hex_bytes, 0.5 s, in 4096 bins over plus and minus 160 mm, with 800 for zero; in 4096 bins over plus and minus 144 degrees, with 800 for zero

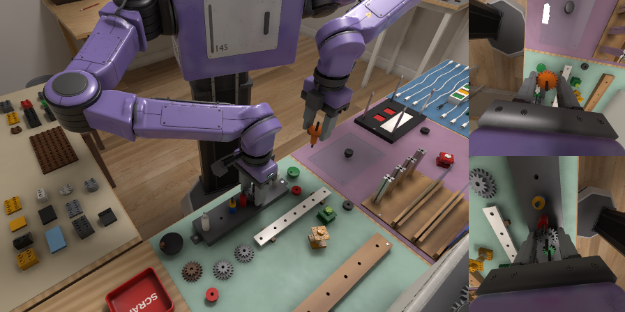R 45 561 434, 0 100 -1, -63 1 78, 42. L 196 440 530, 0 100 0, 60 0 -80, 42. Base. Camera 1404, 0 71 71, 100 0 0

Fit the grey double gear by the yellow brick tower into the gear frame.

801800704800800800667800800800800800800A7C800800800
